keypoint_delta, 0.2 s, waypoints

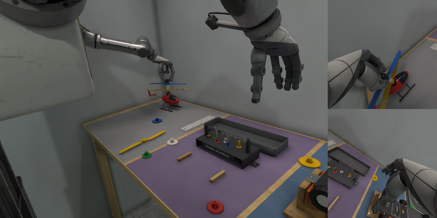R 226 151 464, 0 100 0, 83 0 56, 104, tips 9 -10 133, 25 112 135, 7 113 135, -11 113 131. L -12 248 1171, 1 100 0, -88 1 -47, 26, tips 15 -30 134, 26 -72 136, 7 -72 135, -11 -43 71. Base. Camera 424, -4 34 94, 99 12 0

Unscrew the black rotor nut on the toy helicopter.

R500500499500500501500500501 L500500500504500502496500497t500498500i500503500m500500500r500500499 B500500500
